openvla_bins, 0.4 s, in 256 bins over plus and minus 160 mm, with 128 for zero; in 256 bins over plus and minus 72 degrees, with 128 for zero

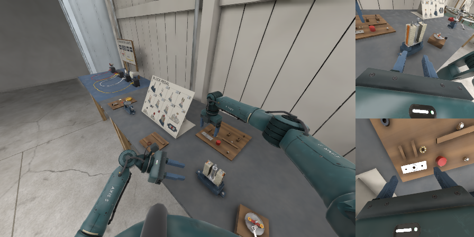R 183 67 708, 1 80 60, 60 48 -64, 95. L 15 211 472, 94 29 17, -5 62 -78, 40. Base. Camera 547, 0 -80 -60

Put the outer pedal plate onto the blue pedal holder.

128 128 129 128 128 128 219 128 128 128 128 128 128 93 128 128 128
